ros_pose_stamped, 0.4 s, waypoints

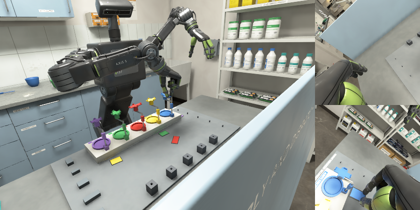R 448 -5 170, 0 0 -100, 9 100 0, 0, tips 15 36 125, 16 56 126, 6 45 63, -10 43 56, -22 42 51. L 414 258 300, 0 0 -100, -100 0 0, 96, tips 15 12 123, 21 -106 124, 4 -106 125, -13 -107 122, -28 -104 102. Base. Camera 961 -511 423, -70 59 -39, 66 75 -6
right_pose: {position: {x: 0.4476, y: -0.0046, z: 0.1700}, orientation: {x: 0.047, y: 0.999, z: -0.001, w: 0.002}}
right_gripper: {position: 0.0000}
right_thumb: {thumb_x: 0.0147, thumb_y: 0.0361, thumb_z: 0.1249}
right_index: {index_x: 0.0162, index_y: 0.0564, index_z: 0.1262}
right_middle: {middle_x: 0.0062, middle_y: 0.0448, middle_z: 0.0626}
right_ring: {ring_x: -0.0101, ring_y: 0.0433, ring_z: 0.0558}
right_little: {little_x: -0.0219, little_y: 0.0415, little_z: 0.0512}
left_pose: {position: {x: 0.4145, y: 0.2585, z: 0.2999}, orientation: {x: 0.708, y: -0.707, z: 0.000, w: 0.001}}
left_gripper: {position: 0.0960}
left_thumb: {thumb_x: 0.0150, thumb_y: 0.0120, thumb_z: 0.1231}
left_index: {index_x: 0.0211, index_y: -0.1056, index_z: 0.1242}
left_middle: {middle_x: 0.0040, middle_y: -0.1062, middle_z: 0.1253}
left_ring: {ring_x: -0.0126, ring_y: -0.1069, ring_z: 0.1215}
left_little: {little_x: -0.0282, little_y: -0.1044, little_z: 0.1022}
base: {forward: 0.0000, left: 0.0000, turn_left: 0.000}

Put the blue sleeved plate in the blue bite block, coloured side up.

right_pose: {position: {x: 0.4122, y: 0.0426, z: 0.1767}, orientation: {x: -0.002, y: 1.000, z: 0.001, w: 0.001}}
right_gripper: {position: 0.0006}
right_thumb: {thumb_x: 0.0158, thumb_y: 0.0459, thumb_z: 0.1220}
right_index: {index_x: 0.0177, index_y: 0.0460, index_z: 0.1227}
right_middle: {middle_x: 0.0062, middle_y: 0.0448, middle_z: 0.0624}
right_ring: {ring_x: -0.0103, ring_y: 0.0436, ring_z: 0.0555}
right_little: {little_x: -0.0213, little_y: 0.0409, little_z: 0.0510}
left_pose: {position: {x: 0.4143, y: 0.2591, z: 0.2997}, orientation: {x: 0.708, y: -0.707, z: 0.000, w: 0.001}}
